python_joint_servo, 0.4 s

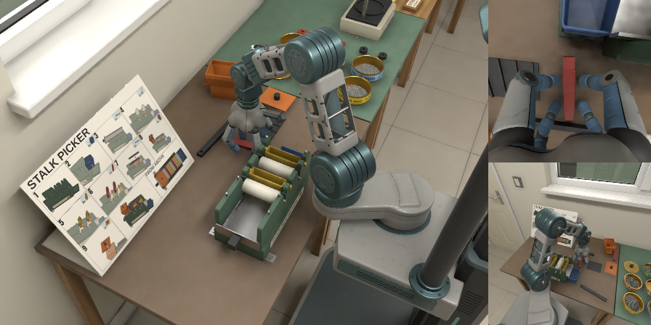R joints -30 55 21 116 0 43 -77, 518 -62 23, 0 0 -100, 62 79 0, 54, tips 0 -36 157, 36 0 158, 0 37 157, -36 0 157. Torso joints 508. Camera 43 846 1115, 31 -58 -75, -88 -47 0
arm.servo_j([-0.528, 0.959, 0.368, 2.033, 0.005, 0.744, -1.338])
arm.gripper.move(0.054)
arm.move_thumb(0.000, -0.036, 0.157)
arm.move_index(0.036, 0.000, 0.158)
arm.move_middle(0.000, 0.037, 0.157)
arm.move_ring(-0.036, 0.000, 0.157)
torso.move(0.508)

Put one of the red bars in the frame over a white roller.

arm.servo_j([-0.532, 0.963, 0.367, 2.035, 0.006, 0.741, -1.339])
arm.gripper.move(0.037)
arm.move_thumb(0.000, -0.024, 0.157)
arm.move_index(0.024, 0.000, 0.158)
arm.move_middle(0.000, 0.025, 0.157)
arm.move_ring(-0.025, 0.000, 0.157)
